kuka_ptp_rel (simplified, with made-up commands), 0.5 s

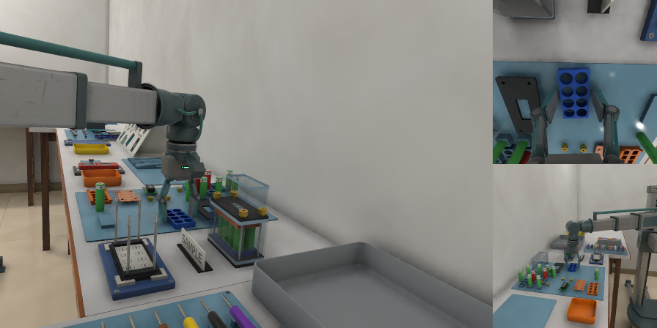R joints 62 88 124 124 0 -88 -65, 381 -626 822, 0 0 -100, -5 100 0, 57. Torso joints 586. Base. Camera -307 -379 1086, 84 -50 -19, -50 -86 9

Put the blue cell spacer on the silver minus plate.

PTP_REL {A1 -0.01, A2 -0.09, A3 0.1, A4 0.1, A5 0.00, A6 0.10, A7 -0.01}
GRIP(40.9)
